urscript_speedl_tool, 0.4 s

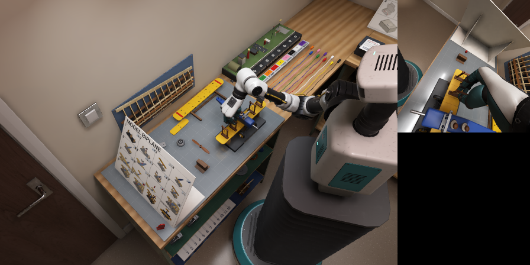R 120 1057 786, 14 99 7, -78 15 -60, 0, tips 15 37 124, 24 51 125, 6 54 125, -10 43 56, -22 42 51. Base. Camera 2071, -3 82 57, 100 4 0

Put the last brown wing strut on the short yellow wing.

speedl(in_tool([0.000, 0.000, 0.000, 0.00, 0.00, 0.00]), a=5)
rq_move(236)
set_thumb([-0.003, -0.042, 0.011])
set_index([0.006, 0.031, 0.009])
set_middle([0.002, 0.024, 0.007])
set_ring([0.000, 0.000, 0.000])
set_little([0.000, 0.000, 0.000])
set_base([0.000, 0.000, 0.000])
